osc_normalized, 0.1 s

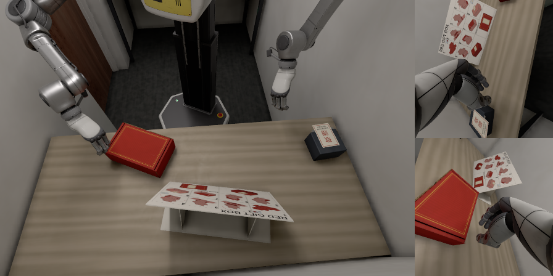R 686 -36 156, 23 -1 -97, 16 99 3, 22, tips 15 31 134, 25 69 135, 6 70 135, -11 71 131. L 235 559 188, -8 40 -91, -98 12 14, 22, tips 15 -32 134, 24 -70 135, 6 -70 136, -11 -71 132. Base. Camera 870 498 899, -44 -19 -88, -39 92 -1

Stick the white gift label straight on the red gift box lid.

[0.000, 0.000, 0.000, 0.000, 0.000, 0.000, 0.57, 0.000, 0.000, 0.000, 0.000, 0.000, 0.000, 0.000, 0.000, 0.000, 0.000, 0.000, 0.000, -0.137, 0.118, -0.007, 0.082, 0.034, -0.050, 0.58, 0.000, 0.000, 0.000, 0.000, 0.000, 0.000, 0.000, 0.000, 0.000, 0.000, 0.000, 0.000, 0.000, 0.000, 0.000]
